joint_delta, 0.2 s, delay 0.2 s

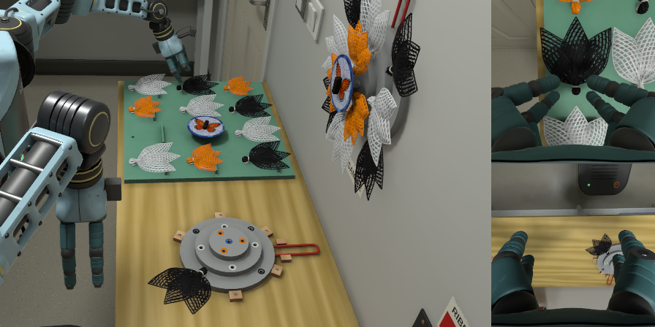R joints 2 98 38 143 -51 106 151, 249 -261 301, 0 0 -100, 0 100 0, 112, tips 19 -66 131, 19 66 131, -19 66 131, -19 -66 131. L joints 88 83 -110 56 -62 50 -127, 473 666 66, 44 0 -90, -1 -100 0, 28, tips 19 22 109, 19 -22 109, -19 -27 131, -19 27 131. Torso joints 689. Base. Camera 323 -842 926, 20 76 -62, 98 -16 11

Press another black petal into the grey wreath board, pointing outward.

L503505501512490499510499t500500500i500500500m500500500r500500500 B500500500
